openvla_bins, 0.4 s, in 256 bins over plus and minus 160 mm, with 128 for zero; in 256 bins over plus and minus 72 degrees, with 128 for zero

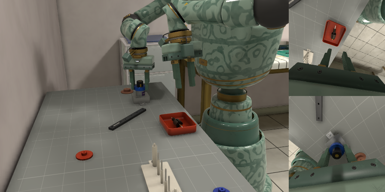R -17 -37 1102, 4 94 34, -97 -5 24, 44. L 123 -38 850, 12 99 10, 93 -15 32, 35. Base. Camera 399, -3 -94 -34

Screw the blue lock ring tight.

128 128 128 127 120 125 136 128 128 128 128 128 128 80 128 128 128
